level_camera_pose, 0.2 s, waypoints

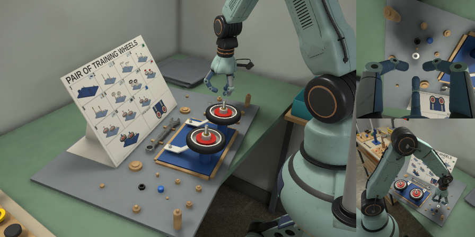R 167 555 1071, 0 100 0, -64 0 -77, 32, tips 0 -24 133, 21 12 132, -20 12 133. Base. Camera 644, 0 53 85, 100 0 0
R542639518500600500436500423032t500500500i500500500m500500500 B500500500

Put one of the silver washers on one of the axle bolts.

R542644518500600501436500423032i499500500
